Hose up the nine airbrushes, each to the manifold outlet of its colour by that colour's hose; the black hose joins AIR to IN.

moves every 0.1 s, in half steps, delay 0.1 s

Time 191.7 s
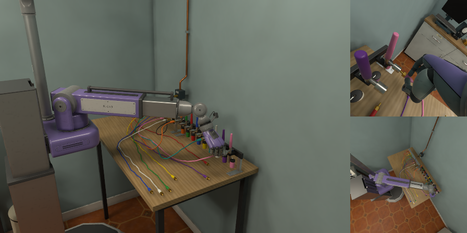C521 R553660535503599516558511420000t519538606i519557603m507533571r492529564l483531557e507607550

hold
hold
R503498503
R505498504
R510498508
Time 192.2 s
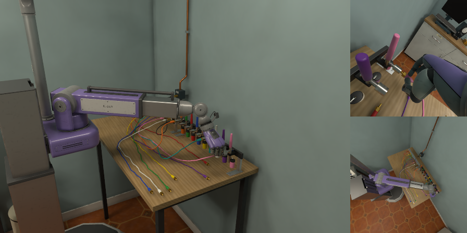C521 R554660535503599516558512419000t519538606i519556603m507533571r492529564l483531557e508607550

R515498512
R518498515
R521498519
R521500519
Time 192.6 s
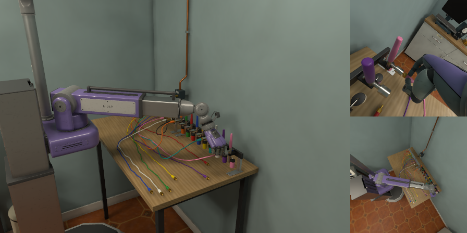C521 R555660536503599516558511419000t517538605i519557603m507533571r492529564l483531557e509607551

R521502519
R519502518
hold
hold
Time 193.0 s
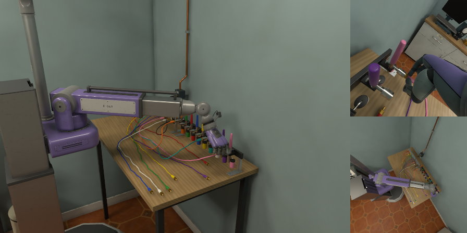C521 R557660537503599516558512419000t516538605i519557603m507533571r492529564l483531557e511607552

hold
R507500509
R502500505
R497500501
R492498499
R492498499
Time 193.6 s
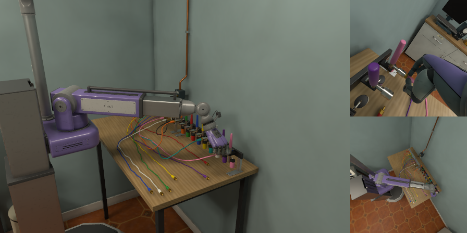C521 R557660537504599517558511420000t517538605i519557603m507533571r492529564l483531557e511607552

hold
hold
hold
hold
hold
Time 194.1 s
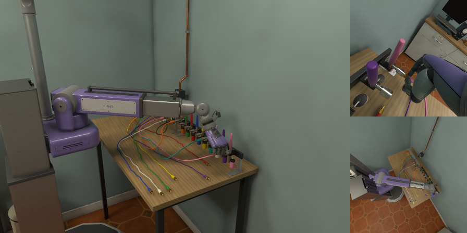C521 R556660537503599516558511420000t519538605i519557603m507533571r492529564l483531557e510607551

hold
R497500501t501515490i503488492
Rt499500500i500501500r500499500
R499498502t500499500r500499500
Rr500501500
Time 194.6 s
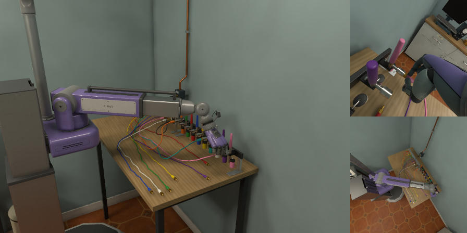C521 R556660537503599516558511420000t518537605i519557603m507533571r492529564l483531557e510607551

R500500500t501499499i500501500r500501500
R496500499t501499499
R494498498t500496500i499503501
R491494495t500496500i499504501
R488480491t500498500
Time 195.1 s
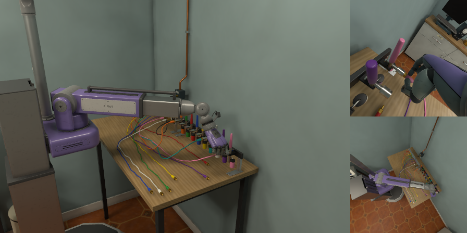C521 R556660537503599516558511420000t519535605i519559603m507533571r493529565l483531557e510607551

R481468488503500499500i500501501m500500505r499500504l500500505
R469464486504500495500t499501499m500501505r499499506
R458474486507502494500i500499500m500502510r499501509l500501509
R446502494511502489500m500502507l500501505
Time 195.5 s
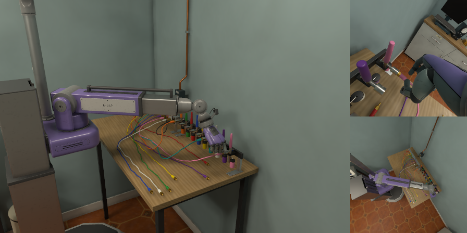C521 R552655535504598518559512420000t519533605i518562605m507533574r492529568l482530560e506603549

R441534507514504486500m499502506r500502505
R448564523516506480500r500501503l500501502
R462582537519506477500m500501503r500501503l500501506
R486584546519504479500m500501503
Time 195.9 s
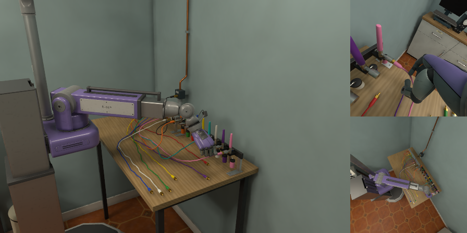C521 R542660536514595526558514419000t518533604i518562604m506535582r492531576l482532565e491608547

R505576547515504484500
R520556538510502491500m500501502
R523534524m500500502
R517514513503500499500m500500502
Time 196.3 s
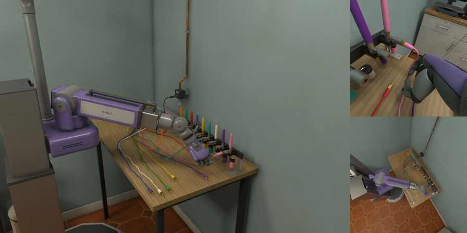C521 R541674544525590535557515419000t518533604i518561604m506536584r492531578l482532570e486623551

R507504505
hold
hold
R491494501
R481492505500502500500
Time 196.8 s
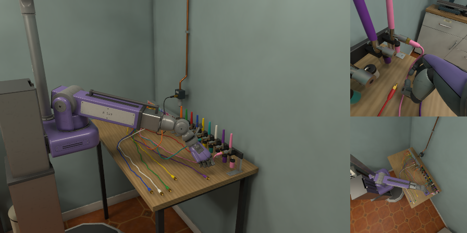C521 R544677546526589537557516419000t518533604i518561604m506536586r492531578l482532570e488625552

R463500512498508499500
R452508520498512499500i500501501
R461504528500512500500
R482494536500512500500
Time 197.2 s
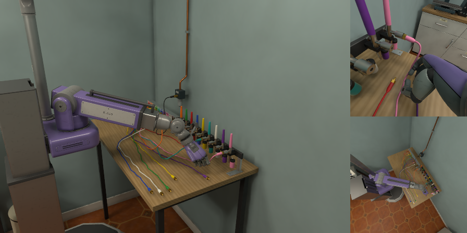C521 R538677548529589535553515417000t518533604i518562604m506536586r492531578l482532570e481625555

R506496534499508502500i500500499
R519500529499506502500
R518502515
hold
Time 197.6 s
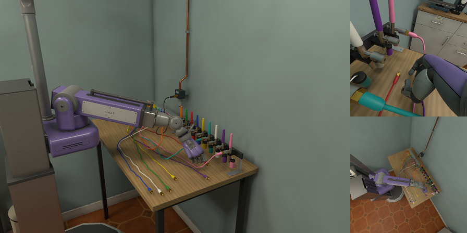C521 R537677555530590532548515413001t518533604i519562604m506536586r492531578l482532570e481624562

hold
hold
R514502508500496500500
R531508514
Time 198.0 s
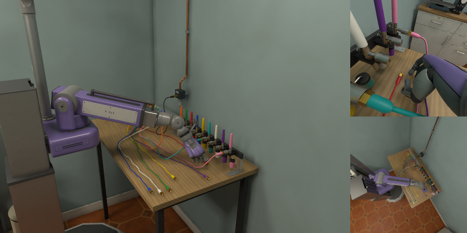C521 R538677556530590532547515413001t518533604i519562604m506536586r492531578l482532570e482624563

R543516521500496500500
R543520523
R531524519
R519526512
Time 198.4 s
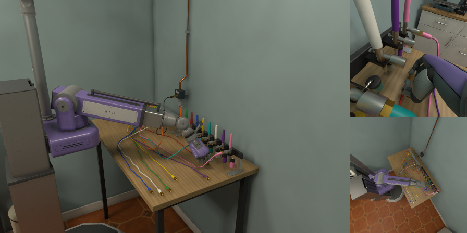C521 R545680560529590533549515414001t518533604i519562604m506536586r492531578l482532570e489627565

R507524505
R502518501
R497510497
R491504495
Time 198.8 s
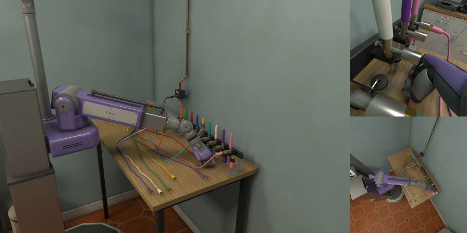C521 R548685561529590533550515415001t518533604i519562604m506536586r492531578l482532570e492631566

R482502491
R472502485m500501502
R466502483
R464500482i500500501
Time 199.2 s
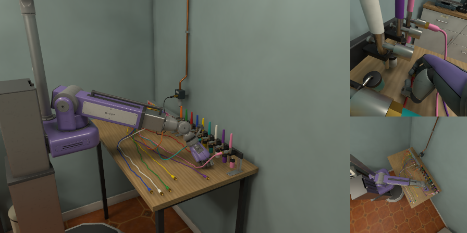C521 R545686559529590533549515414000t518533604i519562604m507536586r492531578l482532570e489632565

R464500482t499501500m499501501
R465500480
R465500480
R467500481
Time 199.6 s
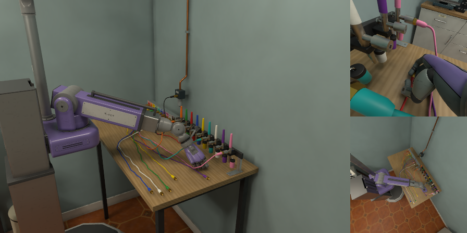C521 R538686556530590533550515415000t518534604i519561604m506537587r492531578l482532570e482631562

R478494490i499501501
R491488496
R496476499m500499500
R497468497l500501501
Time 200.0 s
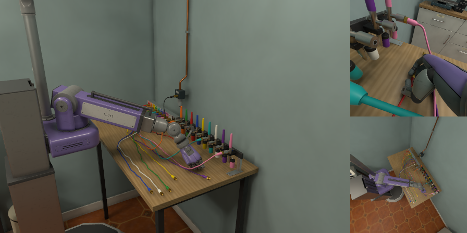C521 R534685553529590533550515414000t517534604i518562605m506537587r492531578l482532570e478630560

R497474497i500500499
hold
hold
hold
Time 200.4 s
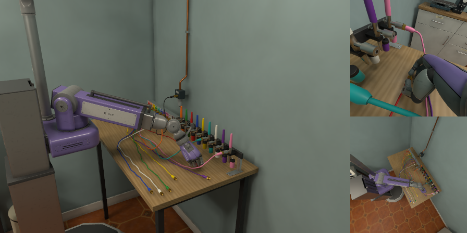C521 R534680553529590533549515414000t517534604i518562604m506536587r492531578l482533571e478627560

hold
R498494499501510503500t501498500i500502501
R498490499500520504500t500496501i499504501
R498490499500534511500t500496500
R497492501501546515500
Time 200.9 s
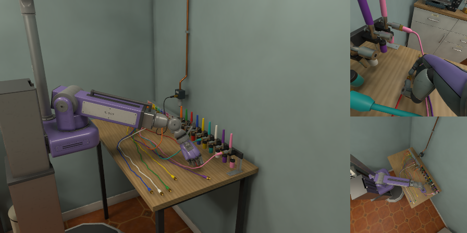C521 R533679552530590531541517410003t517532604i518564605m506536587r492531578l482533571e479626561

R498494499502554518500i500501500
R496494499502558518500
R496494499504560519500
R497494501507560520500
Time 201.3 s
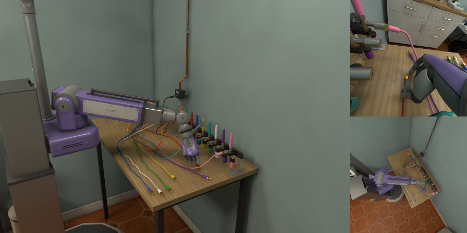C521 R533678552529593520503520402006t517530604i518565605m506536587r492531578l482533571e487623567

R500492500510560519500
R498492499510560519500
R498492499512560518500
R500494500513558516500
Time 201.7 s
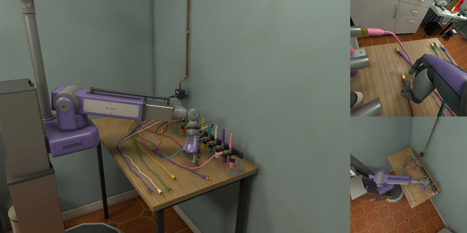C521 R532677552525596515460524412006t517530604i518565605m506536587r492531578l482533571e501620570

R499494502514556514500
R499498504514550514500
R499500504513538509500
R499504502509526505500
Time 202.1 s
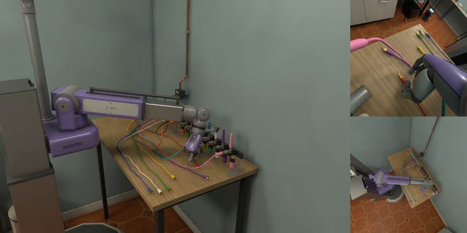C521 R532676552521597515429526435006t517530604i518565605m506536587r492531578l482533571e513618566

hold
R498502499501504503500
hold
hold
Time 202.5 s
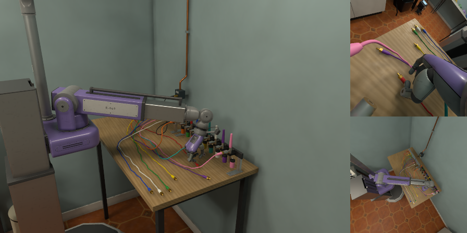C521 R532677552521597515423526442006t517530604i518565605m506536587r492531578l482533571e516618564

hold
R500498500502508501500
R499498502504516501500
R501498503504526501500
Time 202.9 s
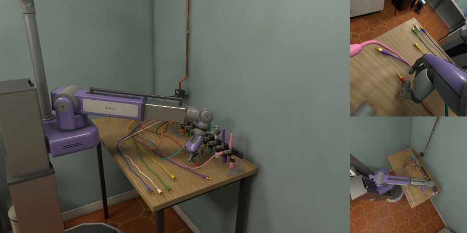C521 R532677552521597515421526445006t517530604i518565605m506536587r492531578l482533571e516618564

R501498503506534502500
R502498501507538503500
R500498500507536503500
R500498500506530502500
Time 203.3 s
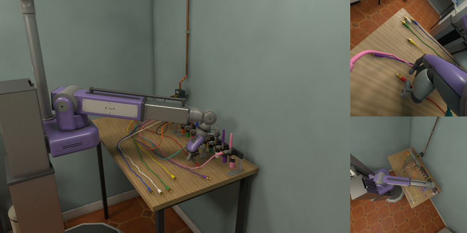C521 R533677553523596514410526466006t517530604i518565605m506536587r492531578l482533571e520618560

R499498502504520501500
R500498500502510501500
hold
hold
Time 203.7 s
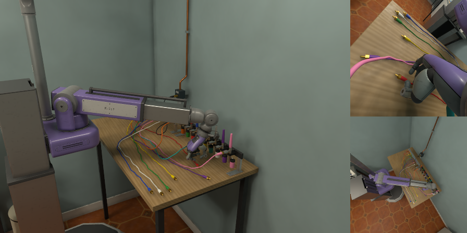C521 R533677553523596513406526478006t517530604i518565605m506536587r492531578l482533571e521618558

hold
R497514503498496499500
R496530505498492499500
R496536505
R499532502
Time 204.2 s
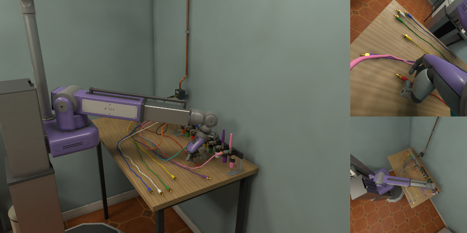C521 R532680553523596513407526475006t517530604i518565605m506536587r492531578l482533571e521621559

R500524500
R500518500
R500512500
R500506500
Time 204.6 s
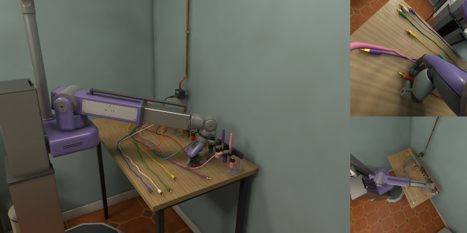C521 R533685554523596513407526474006t517530604i518565605m506536587r492531578l482533571e521625559

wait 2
Ri499502502
R502504501t500503500i500498501
R503506499t500505500i500497501
R503508499i500497501
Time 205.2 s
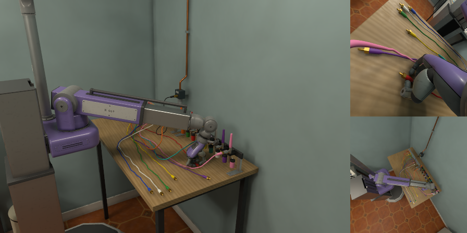C521 R532686554523596513407526474004t517531604i518564604m506536587r492531578l482533571e521626559

R501506496t500503500i500497501
R501506496t500502500i500497501
R501508496t500497500i500499501
Rt501508495i501493497m501500498r500499498l501499498
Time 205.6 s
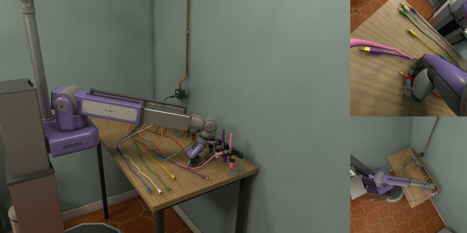C521 R533686553523596513407526474000t517535604i519558602m506536587r492531578l482533571e521627559

Rt503520488i503484489m501498496r500499496l501499496
Rt504527483i505480484m501498496l502499496
R503504499t505526483i505480484m500498496r500499496l502499496
Rm500498496r500499496l502500496
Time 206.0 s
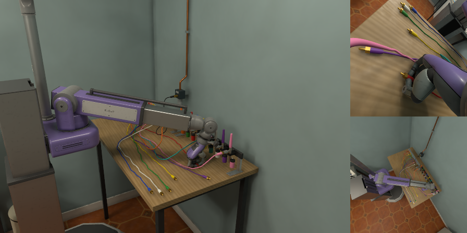C521 R533687553523596513407526474000t517536603i520556601m507534584r492531575l482532567e521627558

Rt505525482i505479483m500498496r500499496l501499496
Ri505479482m500499496r500499496l501499496
Rt505525481m500499496r500499496l501499496
Rm500499496r500499496
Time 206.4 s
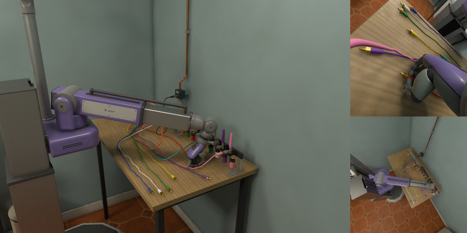C521 R533687553523596513407526474000t517537603i520556602m507532579r492529571l484530562e521627558

R501502498m500499496r500499496l500500498
R498482499m500499496r500499496l500501498
R496456499500498500500
R494420504500488500500t505525480i506478480m500500497r500500497l500501499
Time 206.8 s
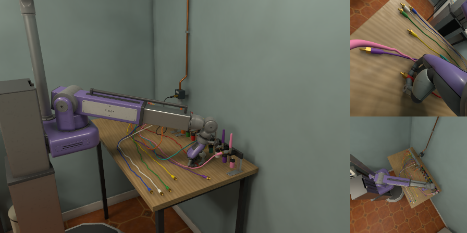C521 R533686553523596513407526474000t517538604i519556603m507531574r492528567l483530558e521626558

R492394510499476502500
R484390526499460502500
R474396539497444503500m500501498r500501498
R468412550496436505500
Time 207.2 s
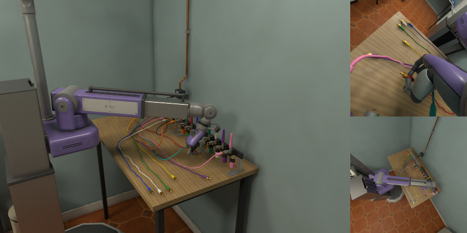C521 R532670554521597515410525464000t517538604i519557603m507531572r492528565l483531557e519610562

R466426555494436504500
R464442559495436502500
R460452564495436502500
R459468568495436502500
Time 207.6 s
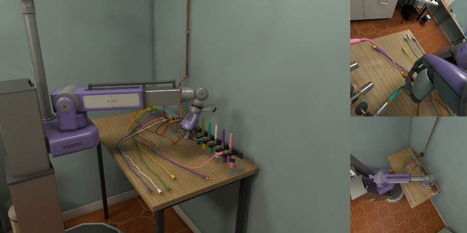C521 R524652566510598519438521425000t518538604i519557603m507532570r492529564l483531557e508598577

R459480572495436502500
R459494574494436500500
R458506576494436500500
R458520580494436498500
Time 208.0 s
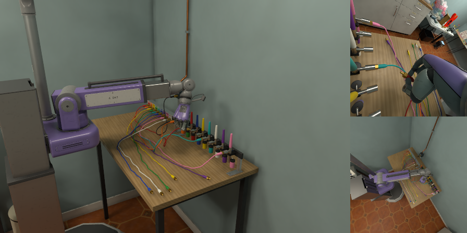C521 R515647580500598517477517404000t518538604i519557603m507532570r492529564l483531557e494595593

R461532586496436499500
R469542587496442499500
R481548583496452499500
R501544565499468497500
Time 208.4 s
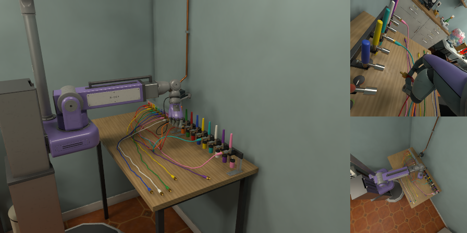C521 R507653597495599512521513403000t518538604i519557603m507532570r492529564l483531557e477600607

R515534540501484498500
R514518518
hold
hold
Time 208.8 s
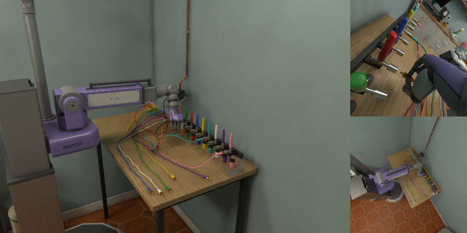C521 R508661607494599510535511407000t518538604i519557603m507532570r492529564l483531557e476607615

hold
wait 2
R501498496
hold
hold
